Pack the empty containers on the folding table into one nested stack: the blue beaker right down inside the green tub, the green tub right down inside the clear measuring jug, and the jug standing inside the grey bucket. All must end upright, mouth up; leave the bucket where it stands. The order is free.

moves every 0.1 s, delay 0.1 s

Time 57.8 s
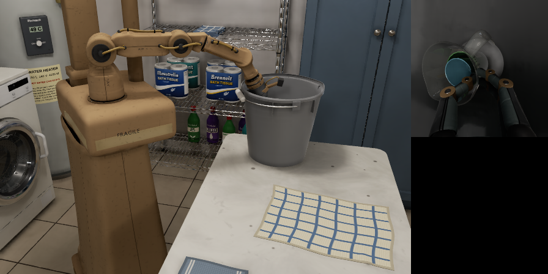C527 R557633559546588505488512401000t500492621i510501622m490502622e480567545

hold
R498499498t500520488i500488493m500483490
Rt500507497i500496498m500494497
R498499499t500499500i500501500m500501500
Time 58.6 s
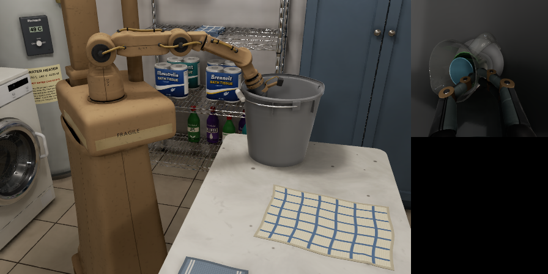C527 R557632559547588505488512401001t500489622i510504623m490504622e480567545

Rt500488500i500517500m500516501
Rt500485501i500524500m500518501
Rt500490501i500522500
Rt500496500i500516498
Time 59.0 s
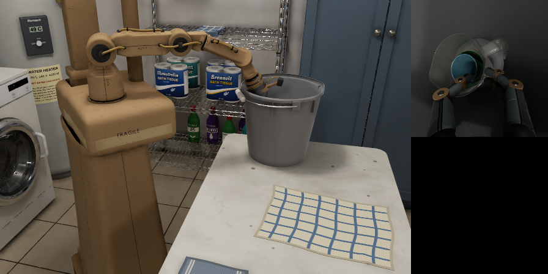C527 R557632559547588505488512401030t500477622i510523623m490519623e480567545

Ri500506499
R499499498i500496501m500501500
R501499496500500499500i500493502
R502500494500500498500i500493501
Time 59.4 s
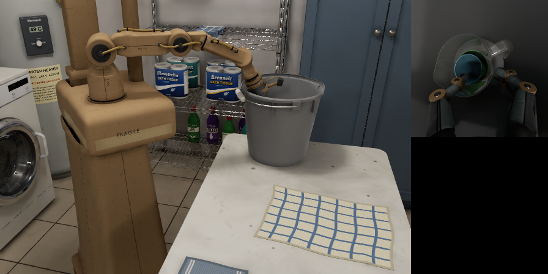C527 R557632559547588505488512401038t500475622i510530622m490525623e480567545

R503500493501500498500
R503499493501500498500
R503499493500500498500
R503499493500500498500
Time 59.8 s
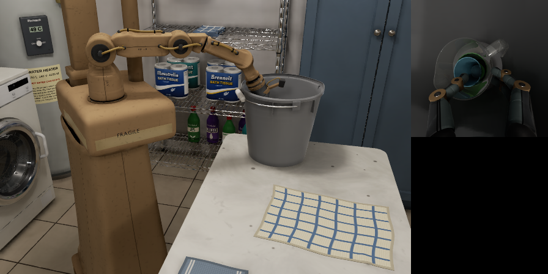C527 R559633557549587506488513402036t500475622i510525623m490525623e480568543

R502500493500500498500
R502500493501500497500m500498499
R503499492
R503498493500500498500
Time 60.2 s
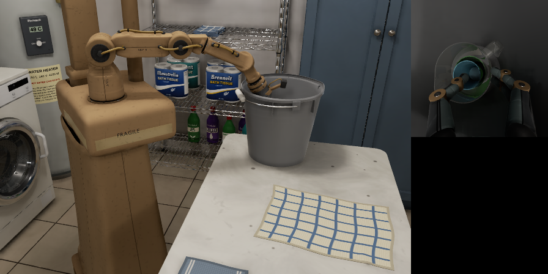C527 R561633554552585506489514402036t500475622i510525623m490525623e481568542

R501491496m500500501
R499481499499499500500
R498470501498499501500
R497461502498500500500
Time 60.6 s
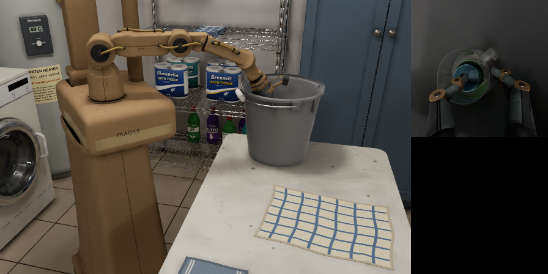C527 R562628553553585506490513401035t500475622i510525623m490524623e481565541

R495455500499500500500
R493453497
R492454495501500501500
R491457495
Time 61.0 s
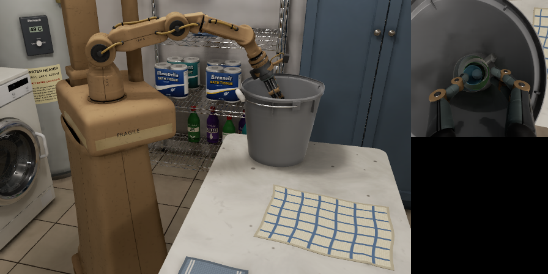C527 R561609553553585504490511401035t500475622i510525623m490524624e478552542

R492463496501501500500
R493470496502501499500
R494478496
R495484497
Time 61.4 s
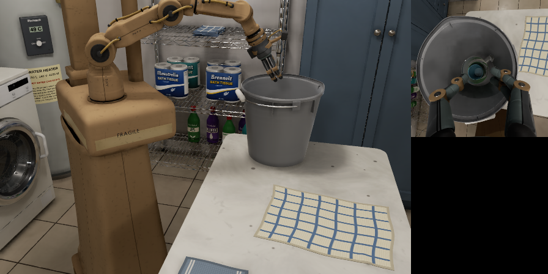C527 R557591552553584506489514402035t500475622i510525623m490524624e474541540

R497491498
hold
hold
hold
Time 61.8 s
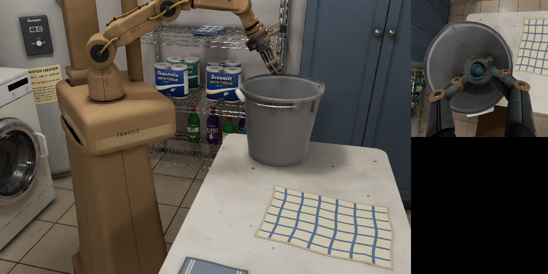C527 R557588551553585506489514402035t500475622i510525623m490524624e473540540

hold
hold
R499501498
hold
R499500499
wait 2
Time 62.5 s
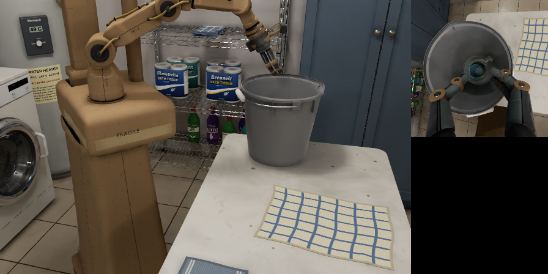C527 R557588551553585506489514402035t500475622i510525623m490524624e473540540

hold
hold
hold
hold
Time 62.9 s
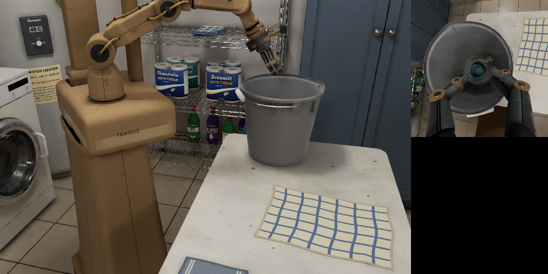C527 R557588551553585506489514402035t500475622i510525623m490524624e473540540

hold
hold
hold
hold
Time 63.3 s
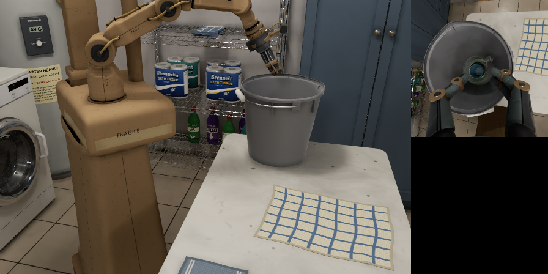C527 R557588551553585506489514402035t500475622i510525623m490524624e473540540

done
